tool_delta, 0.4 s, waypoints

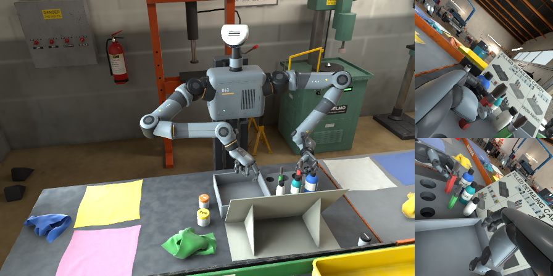R 141 810 1069, 0 100 -1, 79 -1 -61, 74, tips 16 2 123, 28 92 125, 6 93 125, -13 40 67. L 401 841 1127, -76 18 -63, -63 2 77, 17, tips 16 -31 124, 25 -65 124, 6 -64 124, -14 -43 56. Base. Camera 1782, -2 50 87, 100 4 0

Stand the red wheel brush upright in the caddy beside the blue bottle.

R500500500500500500501t500500500i500500500m500500500r500500500 L497500500500500500485t502480494i499509497m500512495r500500500 B500500500
